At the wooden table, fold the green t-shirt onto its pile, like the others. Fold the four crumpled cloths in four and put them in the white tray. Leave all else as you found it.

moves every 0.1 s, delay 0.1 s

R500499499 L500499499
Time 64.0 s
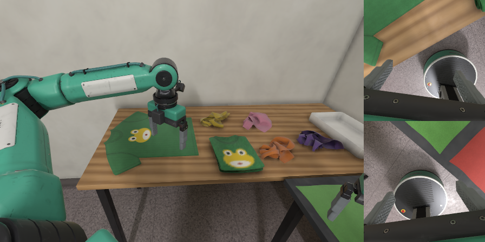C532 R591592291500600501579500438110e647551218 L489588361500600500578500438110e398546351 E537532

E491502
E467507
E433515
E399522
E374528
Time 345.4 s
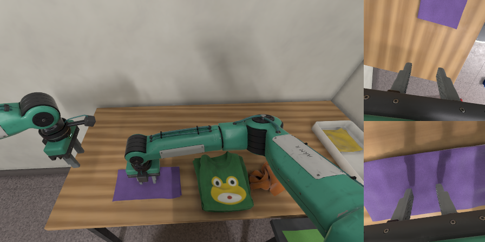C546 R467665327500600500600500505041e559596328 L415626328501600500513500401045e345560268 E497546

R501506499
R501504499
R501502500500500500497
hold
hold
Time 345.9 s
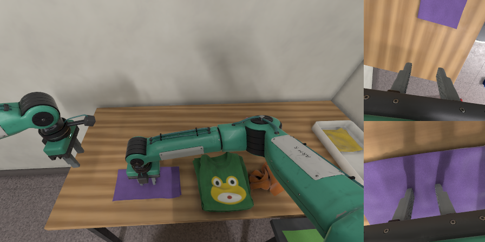C546 R467667327500600500600500505038e559597328 L415626329501600500513500401045e345560268 E497546

hold
hold
R501501499500500500496
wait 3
R502501499500500500494
hold
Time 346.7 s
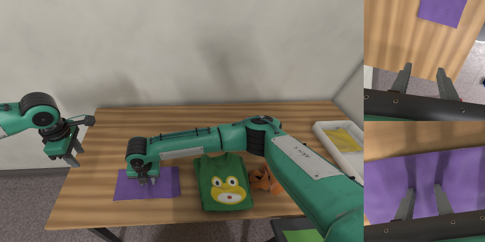C546 R467667327500600500600500505029e559597328 L415626329501600500513500401045e345560268 E497546

hold
hold
R502501499500500500495
hold
hold
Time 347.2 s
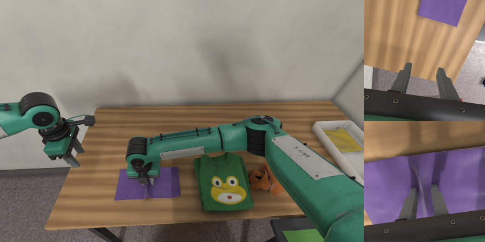C546 R467667327500600500600500505024e559597328 L415626329501600500513500401045e345560268 E497546

R501501499
R501501499500500499494
hold
hold
hold
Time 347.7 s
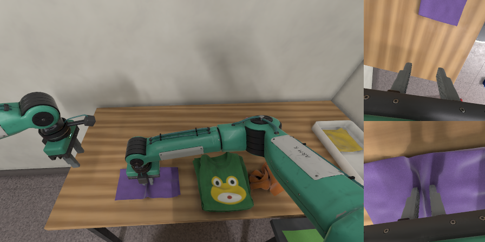C546 R467667327500600500600500506018e558597328 L415626329501600500513500401045e345560268 E497546

R502501499500500500494
hold
hold
hold
R501501499500501500496
hold
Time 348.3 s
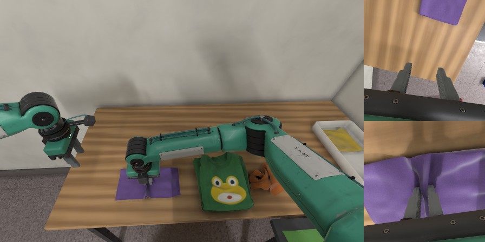C546 R467667327500600500600500505008e559597328 L415626329501600500513500401045e345560268 E497546

hold
hold
R502501500500500500495
hold
hold
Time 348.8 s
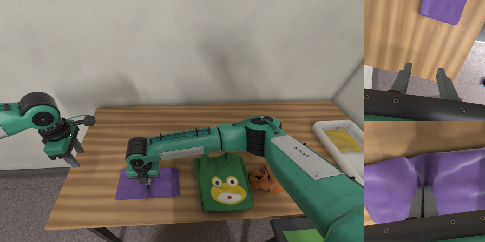C546 R467667327500600500600500505002e559597328 L415626329501600500513500401045e345560268 E497546

R501501499
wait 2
R502498499
R502494499
R501488500
R500483500
R501481499
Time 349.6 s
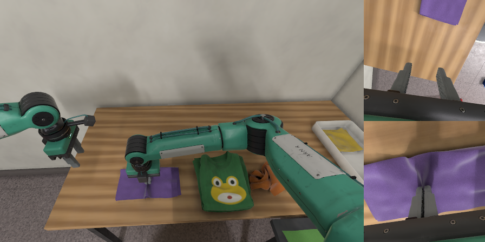C546 R467663327500600500600500505002e559595329 L415626328501600500513500401045e345560268 E497546

R501480499
R502477499e501487505
R503475500
R505471501
R507468501
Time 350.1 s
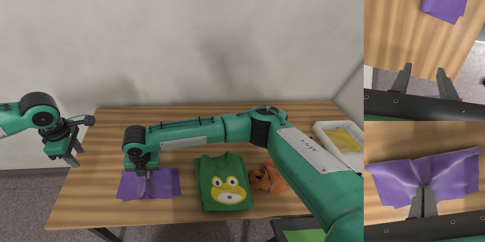C546 R468651327500600500600500505002e561589331 L415626328501600500513500401045e345560268 E497546

R509464501
R510463501
R511462502e508479505
R511462503e509478505
R511464502e508480504
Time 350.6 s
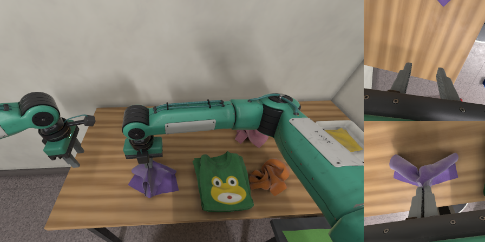C546 R473632328500600500600500505002e566579334 L415626328501600500513500401045e345560268 E497546

R510467501
R510471501
R508476501
R506482501
R504488500
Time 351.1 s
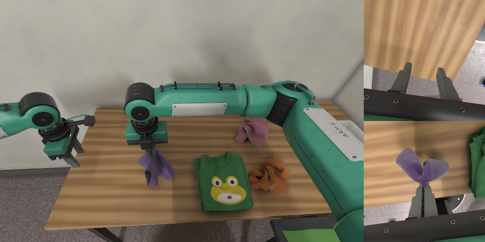C546 R477618329500600500600500505002e569572335 L415626328501600500513500401045e344560268 E497546

R503494499
hold
hold
hold
hold
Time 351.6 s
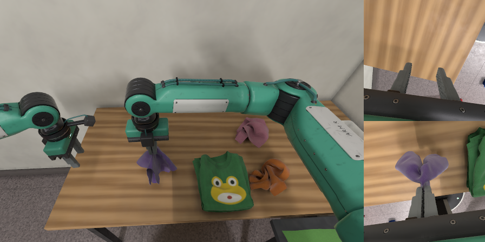C546 R477617329500600500600500505002e570571335 L415626328501600500513500401045e344560268 E497546

hold
hold
hold
hold
hold
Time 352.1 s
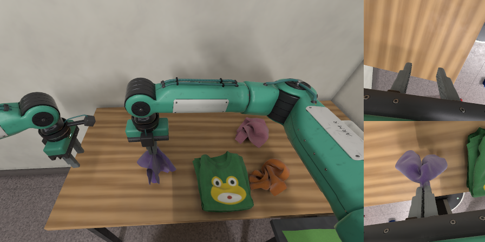C546 R477617329500600500600500505002e570571335 L415626328501600500513500401045e344560268 E497546

hold
hold
hold
hold
hold
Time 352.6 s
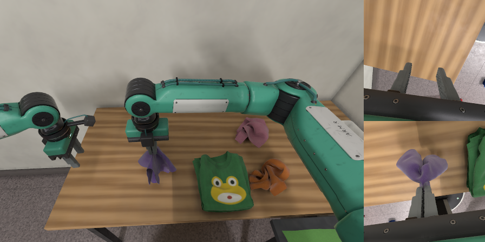C546 R477617329500600500600500505002e570571335 L415626328501600500513500401045e344560268 E497546

hold
hold
hold
hold
hold
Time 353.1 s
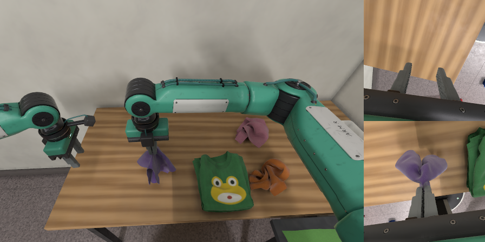C546 R477617329500600500600500505002e570571335 L415626328501600500513500401045e344560268 E497546

hold
hold
hold
R501498501500504500500 L502498499503498495500
R501496502500508500500 L504498499505496489500
R502493504500510500500 L506497499507494486500
